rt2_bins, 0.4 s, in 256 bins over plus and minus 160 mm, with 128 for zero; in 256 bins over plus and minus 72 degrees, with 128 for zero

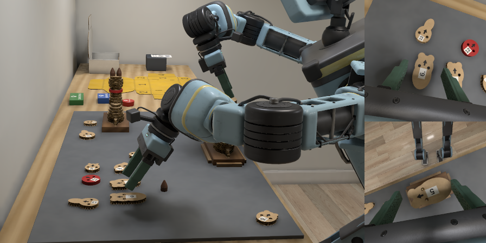R 410 -23 208, -45 -7 -89, -17 99 0, 94. L 584 339 67, 50 22 -84, 40 -92 0, 64. Base. Camera 272 1290 515, 19 -94 -30, -98 -21 4

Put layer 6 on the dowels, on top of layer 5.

0 131 126 129 126 136 128 172 128 128 128 128 128 128 107 128 128 128
